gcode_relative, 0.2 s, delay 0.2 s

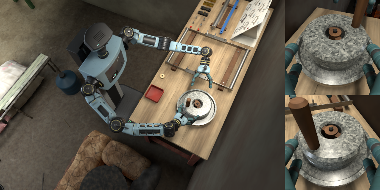R 662 -37 952, 23 83 -50, 96 -27 0, 104, tips 19 -60 131, 19 60 131, -19 60 131, -19 -60 131. L 661 179 952, 24 -83 -50, -96 -28 0, 104, tips 19 60 131, 19 -60 131, -19 -60 131, -19 60 131. Base. Camera 741 -517 2278, -28 32 -91, 88 47 -11

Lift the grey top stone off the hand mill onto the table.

T1 G91 G1 X1.4 Y1.0 Z-13.3
T2 G91 G1 X2.1 Y-6.1 Z-13.0 A0.0 B0.0 C0.0 S104.2
